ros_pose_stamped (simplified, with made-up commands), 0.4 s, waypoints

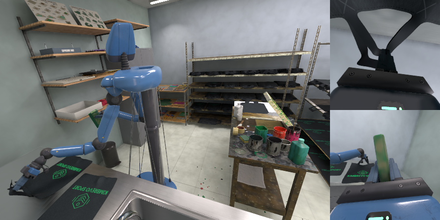R 436 -61 396, 55 79 25, 71 -61 36, 26. L 601 628 246, 40 78 -48, -89 45 0, 2. Base. Camera -378 1215 909, 9 -93 -36, -99 -7 -9
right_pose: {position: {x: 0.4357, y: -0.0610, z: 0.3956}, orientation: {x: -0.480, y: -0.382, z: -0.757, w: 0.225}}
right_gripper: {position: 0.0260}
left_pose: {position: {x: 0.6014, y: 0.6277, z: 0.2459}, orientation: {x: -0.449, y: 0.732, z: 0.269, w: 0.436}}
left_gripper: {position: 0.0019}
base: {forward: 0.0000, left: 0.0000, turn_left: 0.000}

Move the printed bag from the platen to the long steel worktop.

right_pose: {position: {x: 0.4355, y: -0.0608, z: 0.3961}, orientation: {x: -0.479, y: -0.383, z: -0.757, w: 0.225}}
right_gripper: {position: 0.0000}
left_pose: {position: {x: 0.6270, y: 0.6953, z: 0.2012}, orientation: {x: -0.434, y: 0.775, z: 0.228, w: 0.399}}
left_gripper: {position: 0.0007}
base: {forward: -0.0002, left: -0.0001, turn_left: 0.000}
